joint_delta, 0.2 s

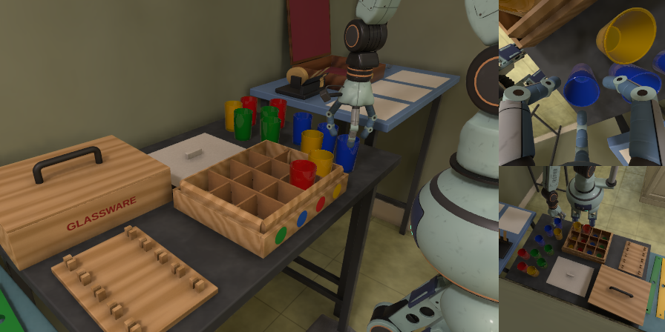R joints 31 18 136 10 21 31, 271 -176 99, 0 0 -100, 30 -95 0, 72, tips 0 -44 147, 38 22 147, -38 22 147. Torso joints 289. Base. Camera 91 768 482, 40 -79 -46, -89 -46 3

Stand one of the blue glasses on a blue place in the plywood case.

R499518501510481491480t500512500i489494500m510494500 B500500500
